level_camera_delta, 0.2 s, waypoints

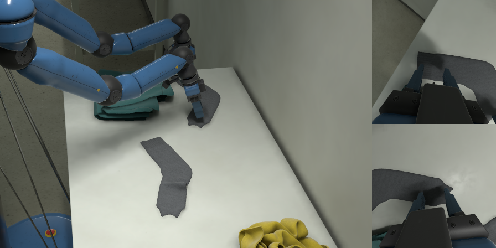R 86 1101 1716, 29 96 1, 7 -1 -100, 50. L 39 1103 2003, 13 99 9, 61 0 -79, 50. Base. Camera 1965, 2 56 83, 100 -4 0

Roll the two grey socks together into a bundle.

R503502505501500500500 L500500500500500501500 B500500500
